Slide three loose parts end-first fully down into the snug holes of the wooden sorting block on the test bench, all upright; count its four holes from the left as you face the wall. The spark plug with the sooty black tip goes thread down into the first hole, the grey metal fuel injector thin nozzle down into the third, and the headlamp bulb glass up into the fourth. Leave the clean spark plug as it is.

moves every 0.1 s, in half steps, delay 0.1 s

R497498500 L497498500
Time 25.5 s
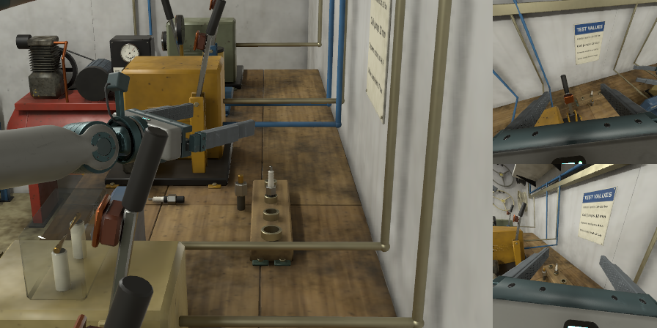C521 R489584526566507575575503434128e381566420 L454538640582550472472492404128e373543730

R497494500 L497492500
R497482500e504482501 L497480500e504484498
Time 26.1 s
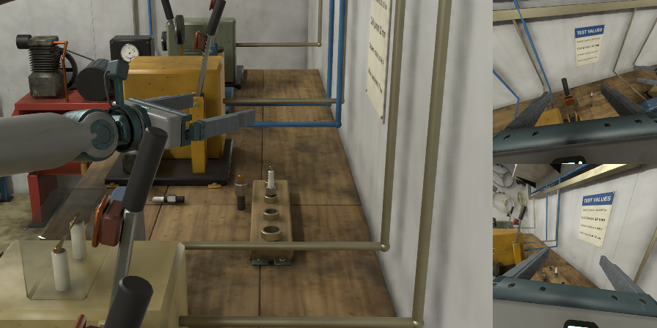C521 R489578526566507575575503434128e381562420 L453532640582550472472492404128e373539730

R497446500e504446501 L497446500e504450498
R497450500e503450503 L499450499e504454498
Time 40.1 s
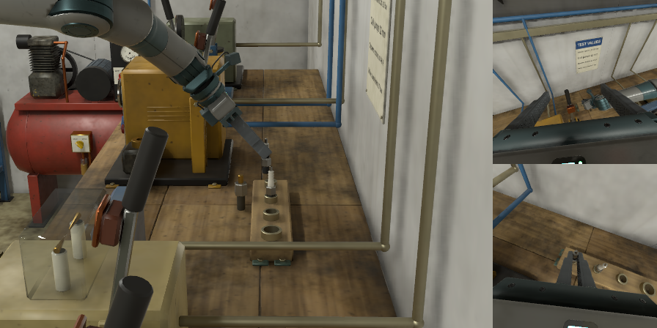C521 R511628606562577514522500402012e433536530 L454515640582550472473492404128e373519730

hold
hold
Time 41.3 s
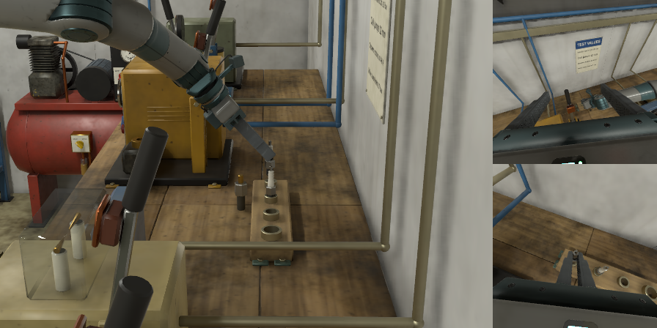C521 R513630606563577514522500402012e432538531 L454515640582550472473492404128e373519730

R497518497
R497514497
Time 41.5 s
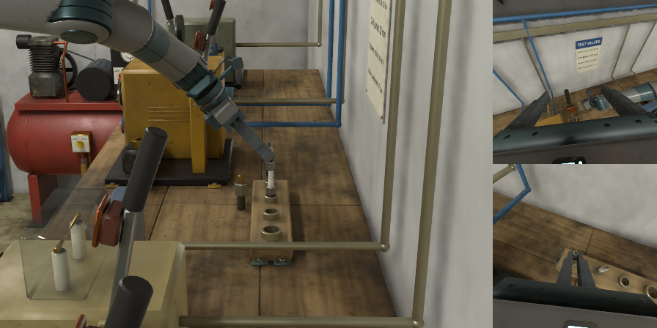C521 R512631606563576513521500402012e432539532 L454515640582550472473492404128e373519730

hold
hold
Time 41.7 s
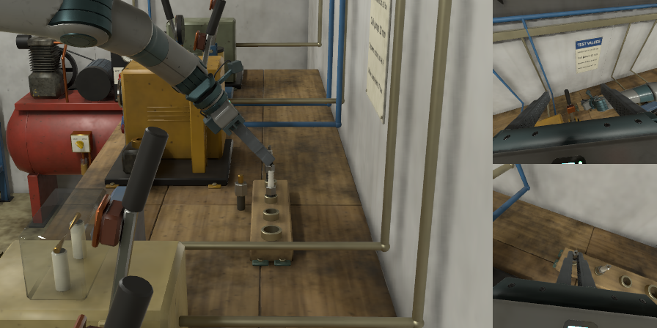C521 R512633606564576513521500402012e432540532 L454515640582550472473492404128e373519730

hold
R497504497
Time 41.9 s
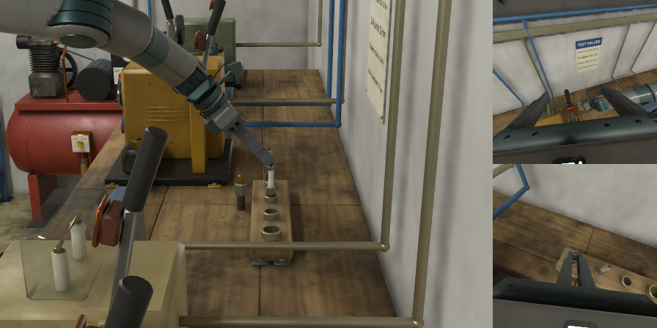C521 R512633606564576513521500402012e432541532 L454515640582550472473492404128e373519730

R497510497
R497514497
R497518497
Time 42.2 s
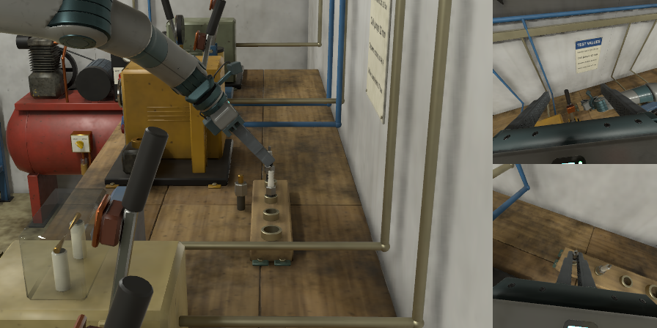C521 R512633606564575513521500402012e432541532 L453515640582550472472492404128e373519730

R497520497
hold
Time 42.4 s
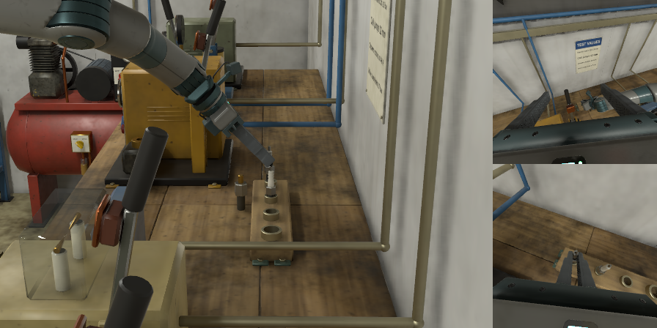C521 R512633606565575513521500402012e432541532 L453514640582550472472492404128e373519730

hold
R497506497
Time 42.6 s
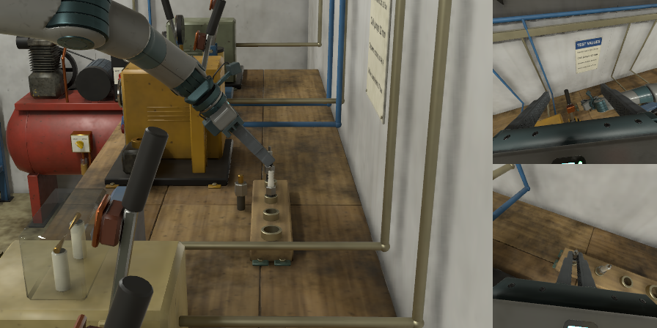C521 R512633606565575514521500402012e432541532 L453515640582550472473492404128e373519730

R497494497
R497490497
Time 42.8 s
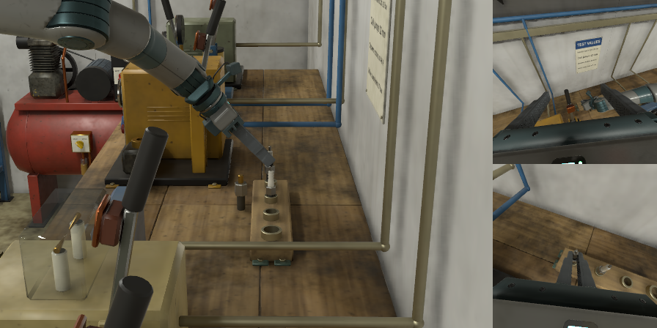C521 R512633606565575514521500402012e432541532 L453515640582550472473492404128e373520730

R500490497500500503500
R500492497
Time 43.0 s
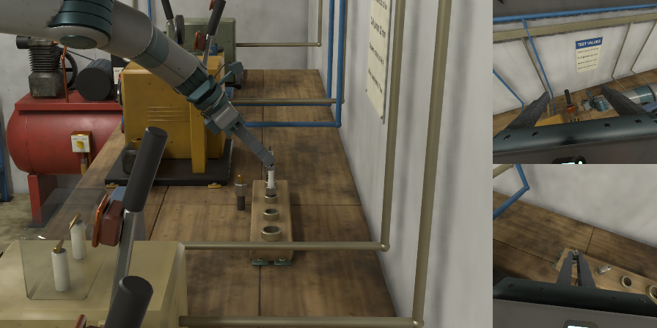C521 R513633606564576513521500402012e432541532 L454515640582550472473492404128e373520730

R500496497
R497506497
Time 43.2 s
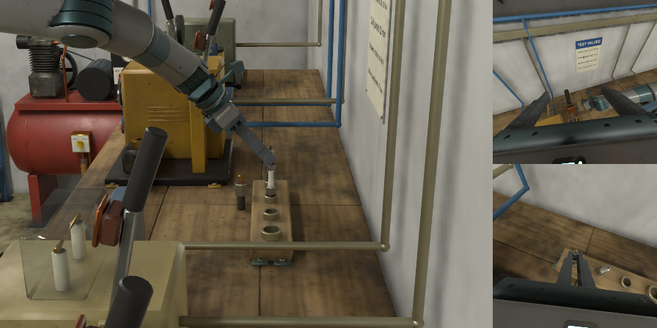C521 R513632606564576513521500402012e432540532 L454515640582550472472492404128e373519730

R496514499
R496514499
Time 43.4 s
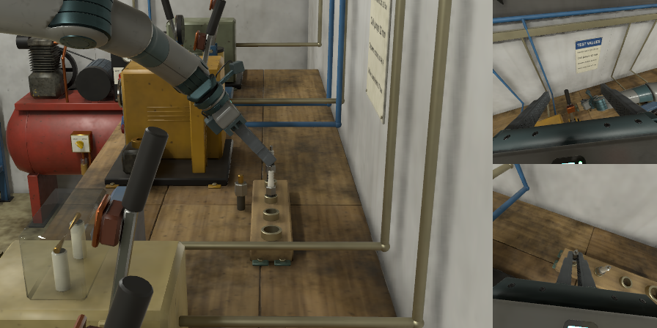C521 R513633606564576513521500402012e432541532 L453515640582550472472492404128e373519730

hold
hold
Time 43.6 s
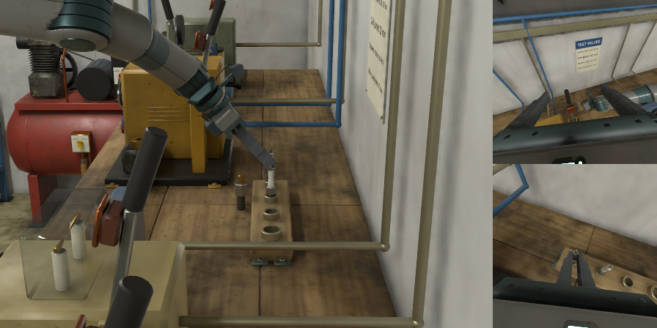C521 R513634606564576513521500402012e431542532 L453515640582550472473492404128e373519730

R497498497
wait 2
R497502497
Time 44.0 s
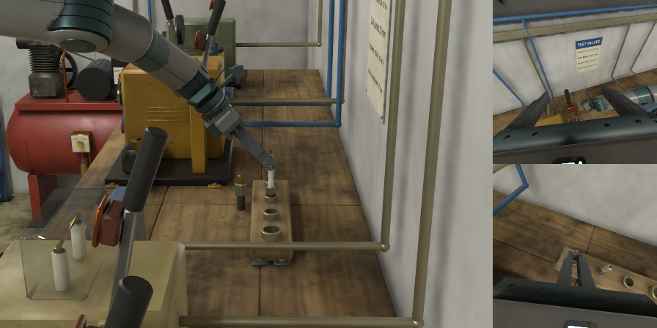C521 R513635606564576513521500402012e431542532 L454515640582550472473492404128e373519730

R497508497
R497512497
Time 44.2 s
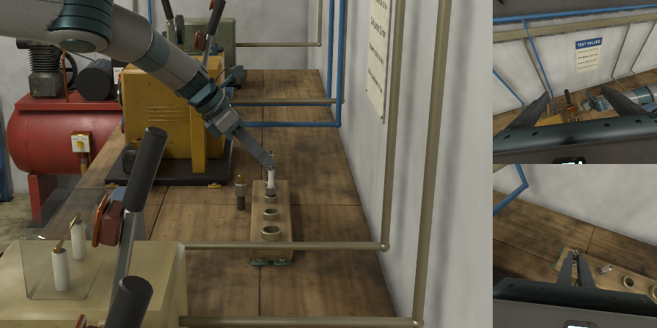C521 R513635606564576513521500402012e431542533 L454515640582550472472492404128e373519730

R497512497
Re494520503
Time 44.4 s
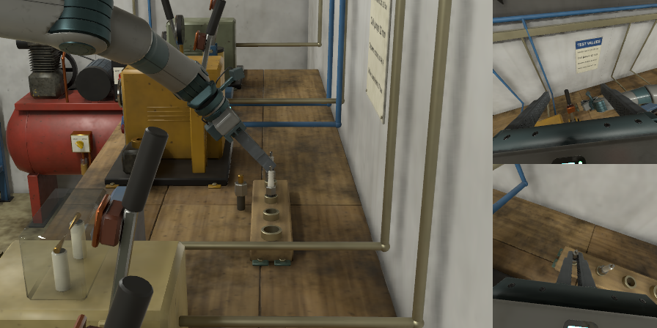C521 R513636606564576513521500402012e431543533 L454515640582550472473492404128e373519730

hold
hold
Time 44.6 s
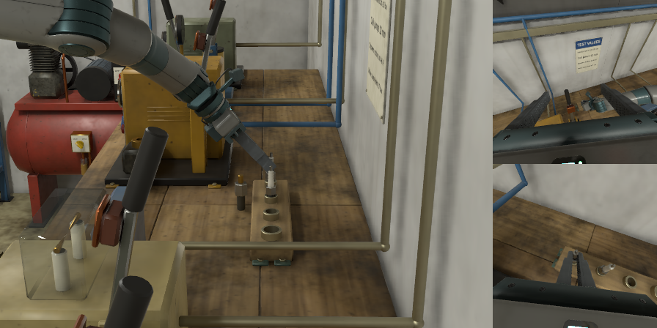C521 R513636606564576513521500402012e431544533 L454515640582550472472492404128e373519730

hold
hold
